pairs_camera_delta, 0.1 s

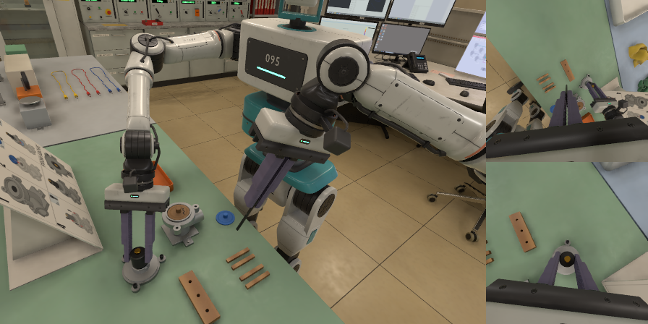R -243 218 631, -7 98 18, -100 -6 -6, 35. L 20 67 489, -42 74 53, -87 -15 -47, 4. Base. Camera 612, 8 -82 -57

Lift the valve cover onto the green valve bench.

R: position x=+0 y=+1 z=+1 grip=+20 | L: position x=+0 y=+0 z=+0 grip=-4 | base forward=+0 left=+0 turn_left=+0.0
